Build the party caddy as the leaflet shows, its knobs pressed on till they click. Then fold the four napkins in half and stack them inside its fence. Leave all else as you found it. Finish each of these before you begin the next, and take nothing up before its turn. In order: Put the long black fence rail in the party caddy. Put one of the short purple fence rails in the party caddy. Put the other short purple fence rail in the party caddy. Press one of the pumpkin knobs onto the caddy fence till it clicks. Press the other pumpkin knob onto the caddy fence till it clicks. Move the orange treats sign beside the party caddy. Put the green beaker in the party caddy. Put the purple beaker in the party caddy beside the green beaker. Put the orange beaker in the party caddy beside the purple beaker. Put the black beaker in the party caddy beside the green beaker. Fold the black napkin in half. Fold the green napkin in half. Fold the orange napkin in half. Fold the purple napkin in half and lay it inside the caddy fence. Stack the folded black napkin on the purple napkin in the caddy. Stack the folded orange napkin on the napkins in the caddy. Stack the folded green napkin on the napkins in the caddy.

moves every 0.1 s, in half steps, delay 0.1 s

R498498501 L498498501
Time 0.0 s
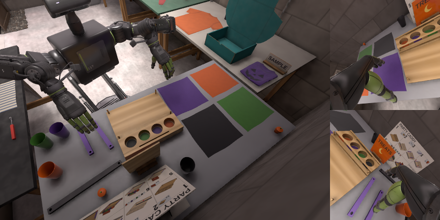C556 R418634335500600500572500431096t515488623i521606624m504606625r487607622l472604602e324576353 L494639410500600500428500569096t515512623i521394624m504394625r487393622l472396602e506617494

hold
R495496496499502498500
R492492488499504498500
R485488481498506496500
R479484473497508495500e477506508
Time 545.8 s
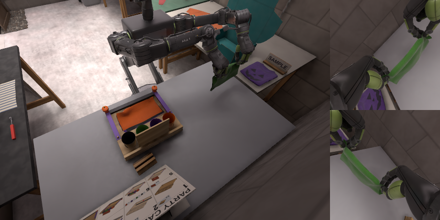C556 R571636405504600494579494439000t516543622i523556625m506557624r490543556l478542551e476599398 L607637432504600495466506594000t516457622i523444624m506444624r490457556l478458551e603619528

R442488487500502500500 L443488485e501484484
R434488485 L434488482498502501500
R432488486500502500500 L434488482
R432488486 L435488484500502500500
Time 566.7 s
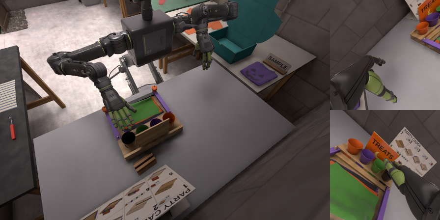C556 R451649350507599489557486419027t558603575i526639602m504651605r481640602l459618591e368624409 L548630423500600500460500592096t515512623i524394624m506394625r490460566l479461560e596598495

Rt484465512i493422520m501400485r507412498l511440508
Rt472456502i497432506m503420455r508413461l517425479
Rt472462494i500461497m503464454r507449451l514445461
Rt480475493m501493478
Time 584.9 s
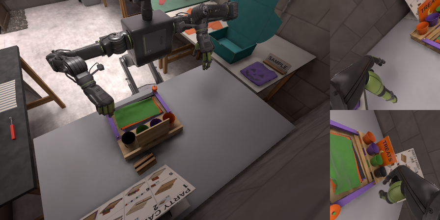C556 R437640344492594465590492458009t515530623i515563625m506544574r490540566l479539559e365624414 L548630423500600500460500592096t515512623i524394624m506394625r490460566l479461560e596598496

R528518506491484505500t500502500i500496500m500500499r500500499l500500499
R522520502493490504500t500498500i500502500m500500501r501500500l501500500
R514522502496494502500t500499500i500501500l501500500
R512524501m500500501r500500501l500500501
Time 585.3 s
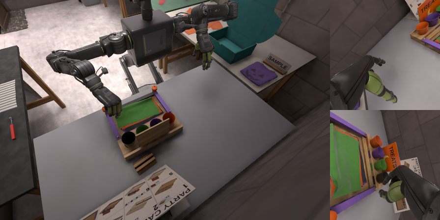C556 R443644345493591458595493470007t515530624i516562625m506543574r490540566l479539559e366625413 L548630423500600500460500592096t515512623i524394624m506394625r490460566l479461560e596598495

R509524500
R508524498
R508524498
R508524498
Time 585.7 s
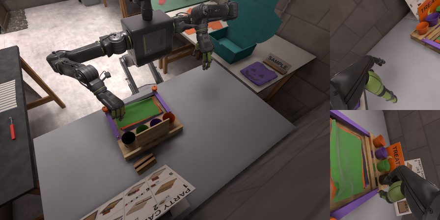C556 R445649345494590458595493471010t515529624i516564625m506543575r490540566l479539560e366625413 L548630423500600500460500592096t515512623i524394624m506394625r490460566l479461560e596598495

R508524498
R508524498
R507524501
R506520499
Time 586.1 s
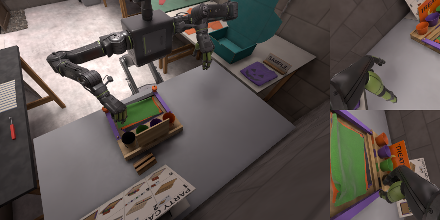C556 R446655344494590458595493470010t515529624i516564625m506543575r490540566l479539560e366625413 L548630423500600500460500592096t515512623i524394624m506394625r490460566l479461560e596598495

R506520499
R506520499
R504518500
R502516499
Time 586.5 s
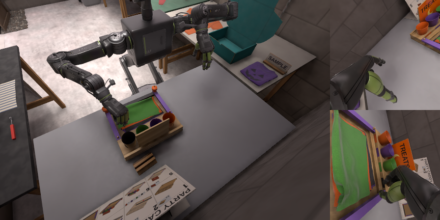C556 R447660343494590458595493470010t515529624i516564625m506543575r490540566l479539560e366626412 L548630423500600500460500592096t515512623i524394624m506394625r490460566l479461560e596598495

R502516499
R502514499
R504514498
R502514499
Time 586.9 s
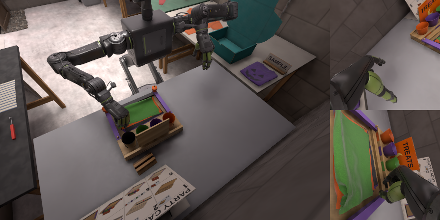C556 R447664343494590458595493470010t515529624i516564625m506543575r490540566l479539560e366626412 L548630423500600500460500592096t515512623i524394624m506394625r490460566l479461560e596598495

R503512501
R503508501
R503504501
hold
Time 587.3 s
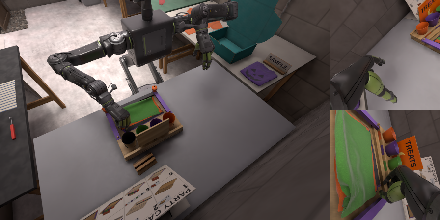C556 R448667342494590458595493470010t515529624i516564625m506543575r490540566l479539560e367626412 L548630423500600500460500592096t515512623i524394624m506394625r490460566l479461560e596598495

hold
hold
R501500502
R501502502499500498500
R502504499498500496500
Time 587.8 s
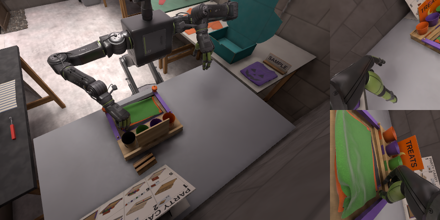C556 R448668342494590458595493470010t515529624i516564625m506543575r490540566l479539560e367626412 L548630423500600500460500592096t515512623i524394624m506394625r490460566l479461560e596598495

R502506499498500496500
R502510499498500496500
R503510501
R501508502
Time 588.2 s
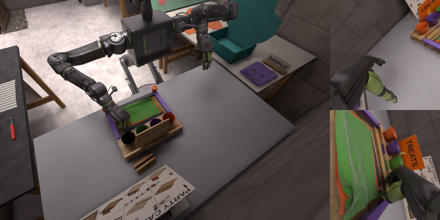C556 R448670341496590457595490470010t515529624i516564625m506543575r490540566l479539560e366626412 L548630423500600500460500592096t515512623i524394624m506394625r490460566l479461560e596598495

R501506502
R501504502
hold
hold
hold
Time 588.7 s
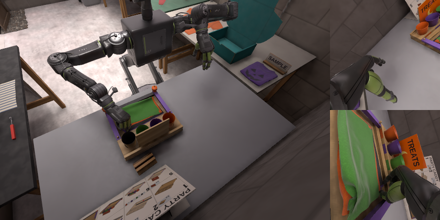C556 R448672342496590456595490470009t514529624i516564625m506543575r490540566l479539560e366627412 L548630423500600500460500592096t515512623i524394624m506394625r490460566l479461560e596598495

R501502502
Rt501501501
hold
R502502499
hold
Rt502500500
R500502500
R500500500
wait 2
Rt502499500
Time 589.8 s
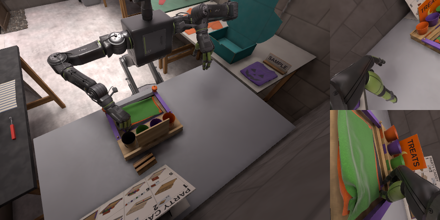C556 R448672341496590456595490470009t515530624i516564625m506543575r490540566l479539560e366627412 L548630423500600500460500592096t515512623i524394624m506394625r490460566l479461560e596598495

hold
Rt503499500
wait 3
R503502501502500504500
R503502501504500507500
R503502501504500507500
R501502502501500506500
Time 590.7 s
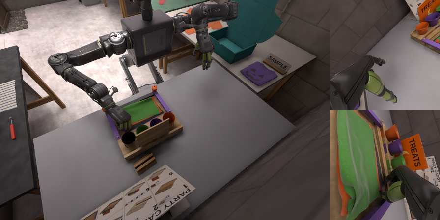C556 R448672341493590458595493470009t515529624i516564625m506543575r490540566l479539560e367627411 L548630423500600500460500592096t515512623i524394624m506394625r490460566l479461560e596598495

Rt503499500
hold
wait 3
R501502502503500501500t502498501
R501502502502500504500
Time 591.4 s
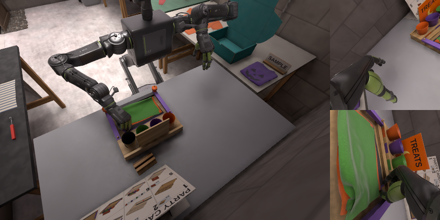C556 R448672341491590458595495470009t515530624i516564625m506543575r490540566l479539560e368627410 L548630423500600500460500592096t515512623i524394624m506394625r490460566l479461560e596598495

R503502501502498504500t501501500i500497499m500500499r500500499
R503502501501494502500t501507498i501492498m500500497r500500498l500500498
R504502498500492500500t501511497i501489497r500500497l501500497
R504502498500490500500t501513497i501489497m500500497r500500497
